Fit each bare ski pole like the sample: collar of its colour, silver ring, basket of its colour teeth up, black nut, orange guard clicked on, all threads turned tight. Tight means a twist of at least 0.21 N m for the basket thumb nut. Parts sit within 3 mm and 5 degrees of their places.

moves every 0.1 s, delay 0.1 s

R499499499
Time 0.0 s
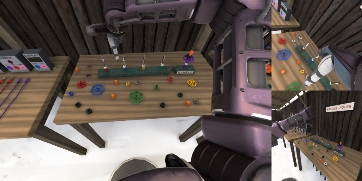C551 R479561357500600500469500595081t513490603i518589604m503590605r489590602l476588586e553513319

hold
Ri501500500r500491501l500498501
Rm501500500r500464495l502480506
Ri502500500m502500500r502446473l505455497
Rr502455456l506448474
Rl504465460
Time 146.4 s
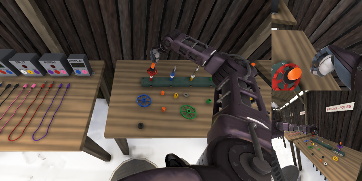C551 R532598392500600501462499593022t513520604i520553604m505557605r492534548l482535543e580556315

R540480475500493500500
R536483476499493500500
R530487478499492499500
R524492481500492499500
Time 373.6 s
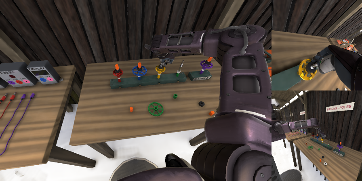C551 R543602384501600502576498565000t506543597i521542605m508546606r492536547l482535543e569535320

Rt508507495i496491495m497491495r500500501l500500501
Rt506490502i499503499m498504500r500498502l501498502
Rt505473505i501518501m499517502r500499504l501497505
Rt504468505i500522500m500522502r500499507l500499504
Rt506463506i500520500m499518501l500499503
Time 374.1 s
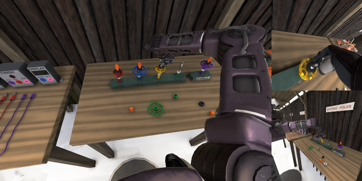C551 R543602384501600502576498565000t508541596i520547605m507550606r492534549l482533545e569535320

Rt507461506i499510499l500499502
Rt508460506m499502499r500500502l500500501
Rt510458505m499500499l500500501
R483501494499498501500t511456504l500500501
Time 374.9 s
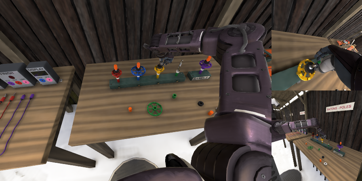C551 R541601384501600501571499570015t507539599i520566605m506566606r492534555l482532549e566534320

R481502492498445502500t520444501e538517480
R483503490499446501500t523446500e532516481
R487506491499449501500t527455499e523511485
R499504499500453501500t503506500e516505488
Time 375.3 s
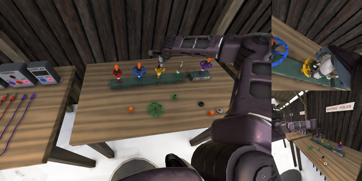C551 R537601383500600499507501600057t517497604i520566605m506566606r492534555l482532550e581538314

R504502501500457501500t492522503
R503500501500459501500t490523503
R499498500500459501500t493515501e500520502
R497498499501457500500t495507500
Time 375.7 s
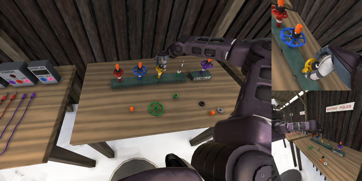C551 R538602383500600498453502588051t519502605i520566605m506566606r492534555l482532550e586540310

R498500498501460501500
R498499499501475501500
hold
hold
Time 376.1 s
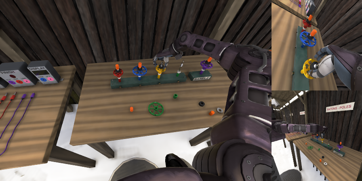C551 R538602383500600499413500550041t513513605i520566605m506566606r492534555l482532550e582547313

R499499498500500500500
hold
R501500499t500504500i500495501m500494500
R505500500
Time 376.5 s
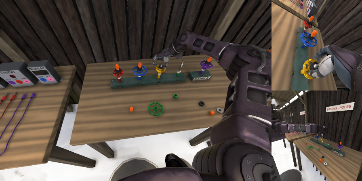C551 R538602383500600499412500547041t512513605i520566605m506566606r492534555l482532550e582547314

R507499500t500504500i500495500m500494500
R505499500t500505500i500493500m500494500
Rt500505500i500493500m500494500
Rt500505500m500494500
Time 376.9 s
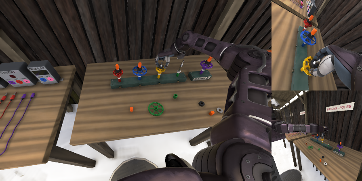C551 R540602383500600499412500547030t513517605i520560605m506559606r492534555l482532550e583548313

Rt500505499i500500499m500499499
Rt500508498i499494498m500496498
Rt502519495i499489497m499491496r500500498l500501499
Rt503527490i498482495m499485494l500500498
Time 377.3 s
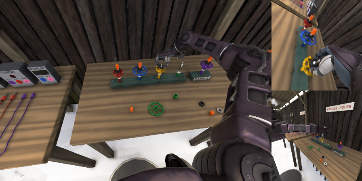C551 R540602384500600499412500547024t513521604i520558605m506557605r492534555l482532550e583548313

Rt503528489m499484494r500500497
R499499498500503500500t503529488i497483494l501500498
R499499498500512500500m500485494r500500498l501500498
R499499498500522499500r500500498
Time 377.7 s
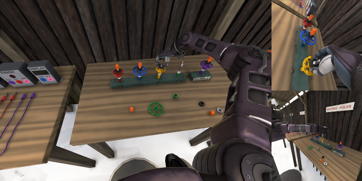C551 R540602383500600499412500548021t513522604i521556606m505555605r492534553l482533548e583548313

R500499499500526499500r500500498l500500498
R500499499500527500500
R500499499500527500500t508527489i497484495r500500498l500500498
R500499499501527500500t510526490i497485495r500500498l500501498
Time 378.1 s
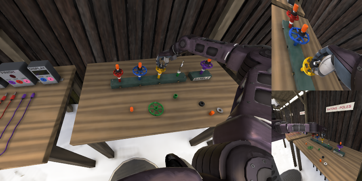C551 R540602384500600499433501575020t508523604i521555605m506555606r492534551l482533545e587545310

R499499499500527500500t512527490i496484495m498485493e500489499
R499499499500528500500m498485493r500501498
R499499499500528500500t516527489l500501499
R500498499500526500500t518527489
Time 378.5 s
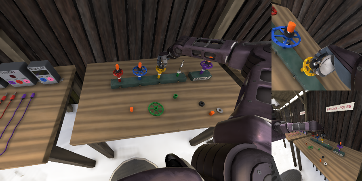C551 R540602383500600499470501595017t502524603i521553605m505555605r492534548l482534543e587541309

R501498499500520500500t521527489m499485493r499501499
R500498498500513500500
R495498497500510500500t519526488i497483493m500493496l500501500
R493498497500509500500
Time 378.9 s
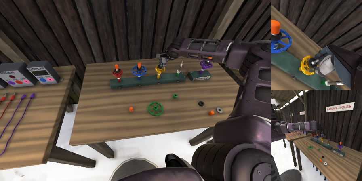C551 R541602384499600500495500600012t507527603i520555606m505548603r491535547l482535543e585541310

R493498497500509500500t517524489i497482492m500495497r500501500
R493498498500511501500
R493498498500517501500
R493497497500521501500t519524489i499482493m499494498
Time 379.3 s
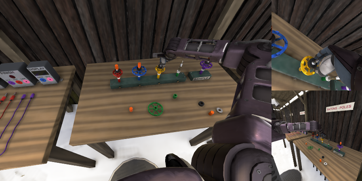C551 R541603384500600500510500599009t507528602i517554605m505547601r491536547l482535543e583541312

R490497499500517500500t508523490i501483495m500494499
R490497500500512500500i500483495
R489497500500509501500t508522491m500495499
R490498500499508501500t509521491i497481494m499495498e491497506
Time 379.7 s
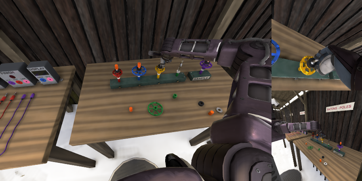C551 R541602383500600500533500594001t506534601i520553605m505541601r491536547l482535543e580541314

R490498500499508501500e490495506
R490498500500510500500e490497506
R490498500500516501500t511519492i497481493m500494498e487499508
R490499499499522501500e481496511
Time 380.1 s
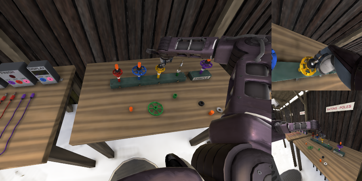C551 R541602383500600501547499588000t503537600i520551606m504541601r491536547l482535543e577539316

R490499499499525501500e474488513
R490499500499523500500t512518491i497481492m501491495e474487511
R491499500500514500500e483493507
hold
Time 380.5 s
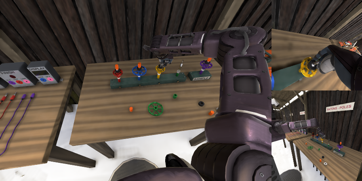C551 R541602383500600500574499568000t501540599i520550606m503544604r491536547l482535543e569536321

R492499499
hold
R498499499500500500500
hold
R497500499t513514494i497483493m501487493
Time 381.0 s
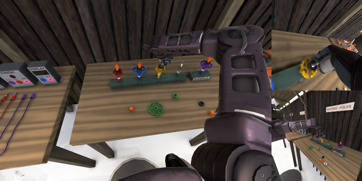C551 R542602384501600501575498566000t503543598i520547605m503546605r491536547l482535543e568536321

hold
hold
Rt511514494m499485492
Ri493487495
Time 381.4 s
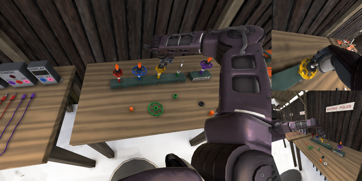C551 R542602384501600501576498565000t505543598i524544605m505547606r491536547l482535543e568536321

Rt510514493
Rt509510494i493489495m497487493
Rt508495500i495499498m498497497r500500501l500500501
Rt507476504i497513500m498513500r500499504l500499503
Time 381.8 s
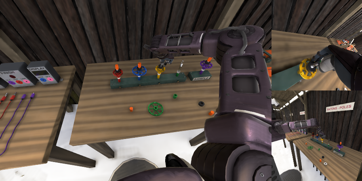C551 R542602384501600502576498565000t506544598i523544605m508547606r491536547l482535543e568536321

Rt506468505i498519500m499520501r500498505l501498504
Rt506464506i499522500r500499504l501498506
Rt508460506i499513500m499511500
Rt510457506i499505500m499503499r500500502l500499503
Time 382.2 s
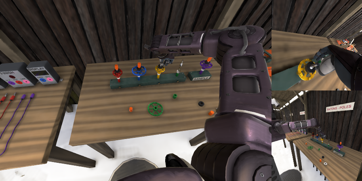C551 R543602384501600501576498565011t508539596i521561605m506563607r491534552l482534547e568536320

Rt512454505
Rt513452504r500500502
Rt515449501
R483502494t516448500m500499500r500500501
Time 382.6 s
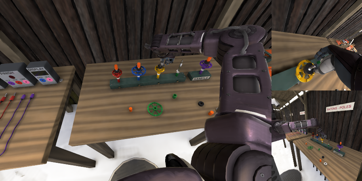C551 R543601384501600502576498565020t509534600i520566605m505566606r491534554l482533550e567536320

R476502493498498502500t518448499
R472503494498488503500t517450499r500499501e498496500
R474503495498468502500t517448499e514495492
R477502494498452502500t518447500e531504484
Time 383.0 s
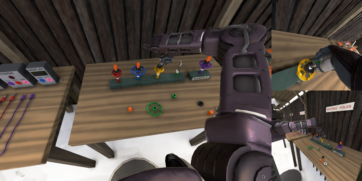C551 R541601384501600501569499573015t507538600i520566605m505565606r491534555l482533550e566535320

R479502492498445502500t519448500e538515480
R482503492499445502500t521450500e533516481
R488507493499448500500t524462498
R499503500500453501500t499508500
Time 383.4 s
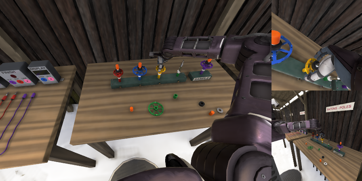C551 R538601383500600499501501600061t522493603i520566605m505565606r491534556l482533550e582537314

R504501501500455501500t491520503
R503499500500458501500t490521503
R499498500501459501500t494512500e500517502
R497498500501458501500
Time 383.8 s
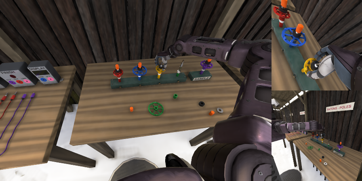C551 R538602383500600498443502582044t515509605i520566605m505565606r491534556l482533550e585541310

R498499499501458501500
R499499499501472501500t499501500
R499500498
R499500498500498500500
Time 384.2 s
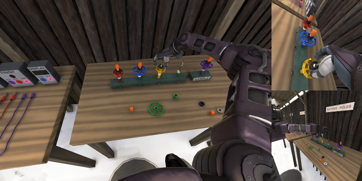C551 R538602383500600499412500548041t513513604i520566605m505565606r491534556l482533550e583547313

R499499498
hold
R500499499t500505500i500495500m500494500
R504499500
R506499501i500495500m500494500
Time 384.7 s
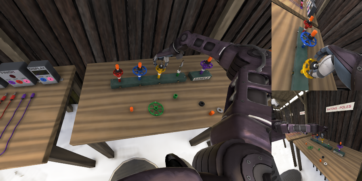C551 R538602383499600499412500547039t513514604i520565605m505565606r491534556l482533550e582547313

R505499500500500499500t500499500i500495500m500494500
Ri500495500m500494500
Ri500495500m500494500
Rt500504500i500499500m500498499
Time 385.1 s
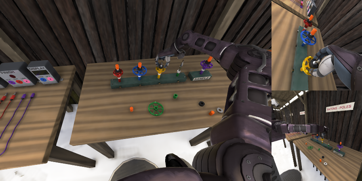C551 R540602384500600499412500547030t513516605i520559605m505557606r491534556l482533550e582547313

Rt501514497i499495498m500494497r500500498l500500499
Rt502524494i499490497m499490495l501500498
Rt503528490i498486496m499487494r500500497
Rt502525491m499487494l501501498
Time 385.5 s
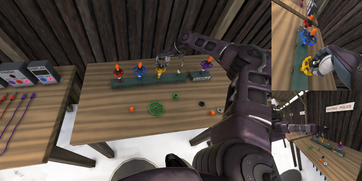C551 R540602384500600499412501547023t513521604i520558605m505555605r492534554l482533549e582547313

Rt502526490i498484495m500485494r500500498l501500498
Rr500500498
Rr500500498l500500498
Rr500500498l500500498
hold
Rr500500498l500501498
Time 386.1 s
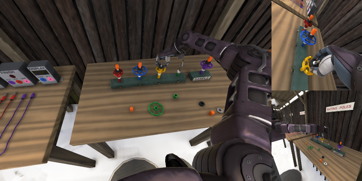C551 R540602384500600499412501547022t513522604i520557605m504555605r492533550l482533545e582547313

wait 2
R499498498500510500500t501526490r500501499l500501499
R500499498500521500500
R500499498500527500500
R500499498500527500500
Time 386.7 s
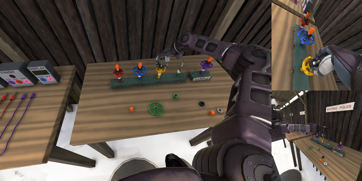C551 R540602384500600499419501559021t511522604i520557605m505554605r492534548l482534543e585546311

R499498499500527500500t506525491r500501499
R500498499500527500500t508522492i498487496m500487494e503490497
R500498499500527500500t511525491i498486496m500486493
R499498498500527500500r500501499
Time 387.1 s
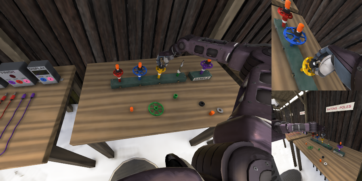C551 R540602383500600499447501585018t506523603i520555605m505554605r492535548l482535543e587543309

R499498498500527500500t513525490m499486493
R499498498500527500500t516525491i496488495m498485493
R500498498501521500500
R500498498500515499500t521524490i496488495m498484492e495497504
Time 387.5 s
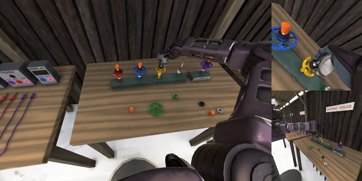C551 R540602383499600499481501598016t502525602i521553605m507554605r492536547l482535543e586541310

R497497497500511500500m499489495
R494498498500509500500t516522491i498485495m499493497
R493498498500509500500
R493497498499510500500t516521491i498484494m500498499
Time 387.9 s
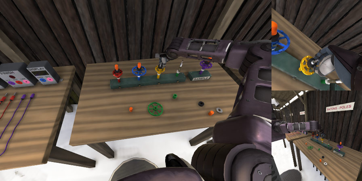C551 R541602384499600500499500600010t507527602i520555605m505545602r492536547l482535543e584541311

R493498498499516500500
R493498498500521500500t518521490i497483493m501500500e487495509
R492498498500519500500t509524490i497483495m500492497e488496508
R491497499500513501500e490498507
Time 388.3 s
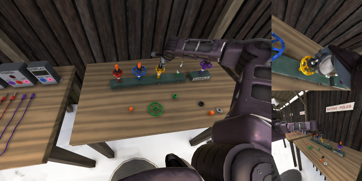C551 R541602383500600500521500598007t507529602i519554604m505544601r492536547l482535543e581540313

R491497500500510501500
R491497500500509500500t510520492i499483495m500493498
R491497500499508500500t510520491i499483494
R490498500499509501500m499493497
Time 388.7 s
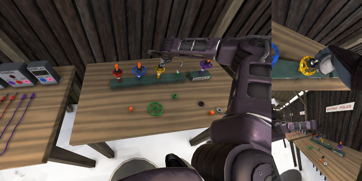C551 R541602383500600501537500593000t505534601i519552605m505542602r492536547l482535543e579539315

R489498499500515501500
R489499499500522501500e480494511
R490499499499525500500t512518493i496483494m500490495e474489513
R491499499499524500500e474486511
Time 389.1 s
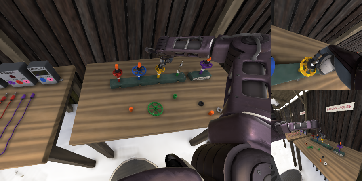C551 R541602383500600501553500585000t503538599i521551605m503542603r492536547l482535543e574538318

R492500499499515501500
R492500500500506501500t511513494
Ri495484493
Rm498486492
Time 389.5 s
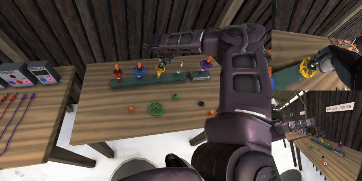C551 R541601384500600501575500566000t504542598i522549606m506545605r492536547l482535543e568535321

R498500500500500500500
hold
Rt511514493i497484493m498486492
hold
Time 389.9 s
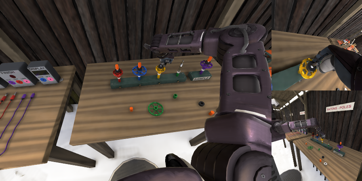C551 R542601384500600501575499566000t504542599i519547605m506544605r492536547l482535543e568535321

R499499499500500500500
hold
hold
hold
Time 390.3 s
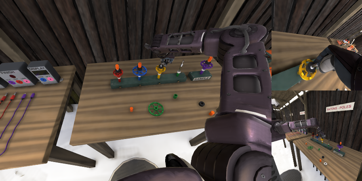C551 R543601384501600502575498566000t504542599i514544604m504545606r492536547l482535543e569535320

Rm500485492
Rt510508495i503491496m500489494r499500501
Rt509492502i504502500m500503499r500498502l500500502
Rt507474504i504517501m501518500r500499504l501498506
Rt506469504i503521501m500522500r500499507l500499504
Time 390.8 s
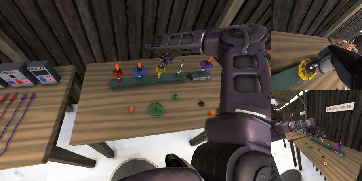C551 R543601384501600502575498566000t508541598i518545604m505547606r492535548l482535544e569535320

Rt506465505i502520501m500518501r500499506
Rt506464505i501510500m500508500l500500501
Rt507468504r500500502l500500501
Rt508473502
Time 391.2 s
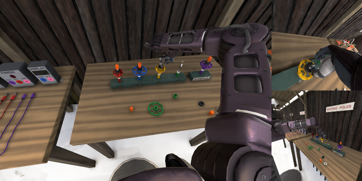C551 R543600385500600503575498566036t511518602i520566605m505567607r492533555l482533548e569535321

R492508498t505482501l500500501
R486504497498499501500t498506501m500499499l500500501e491499504
R485502496498485501500t496515501e501496499
R491499498499465500500t496515501e521497489
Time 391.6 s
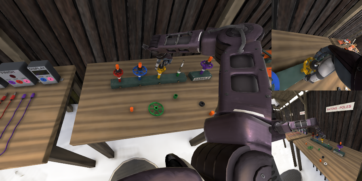C551 R539602383499600500574500568053t516501604i520566605m505566606r492534555l482533549e567535321

R498499498500451500500l501500501e538507481
R501499498500447501500
R501499498500447501500
R499499499501450500500
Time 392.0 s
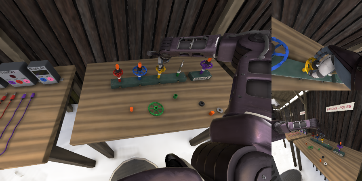C551 R538602383499600499516501599041t513512605i520566605m505566605r492534555l482533550e578536315

R499499499501453500500
R499499500500456501500
R500498500500458501500e505517498
R500499500501458500500
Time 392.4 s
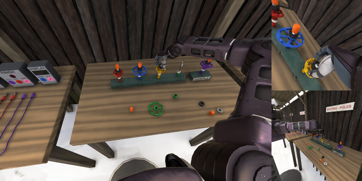C551 R538602383500600498452501588041t513512605i520566605m505566605r492534555l482533550e585539311

R500500499501456500500
R498499499501461501500
R497499498500477501500
R498499498
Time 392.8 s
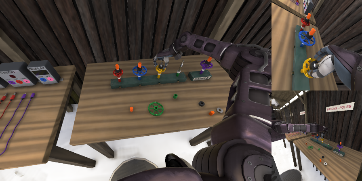C551 R538602383500600499413500549041t513512605i520566605m505566605r492534555l482533550e583547313

hold
R500499499501500500500
hold
hold
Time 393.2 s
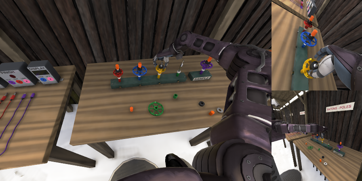C551 R538602383500600499412500547041t513512605i520566605m505566605r492534555l482533550e582547314

hold
R503498499t500503500i500497501m500496500
R506497499t500504500i500495501m500495500
R505498499t500504500i500495500m500495500
Rt500505500i500494500m500495500
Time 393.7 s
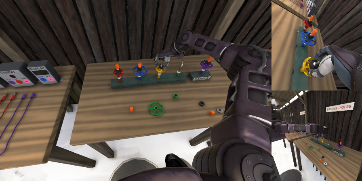C551 R540602383500600500412500547035t513515605i520563606m505562605r492534555l482533550e583547313

Rt500505500i500493500m500495500
Rt500505500m500495500
Rt500505500i500498500m500495500
Rt500501500
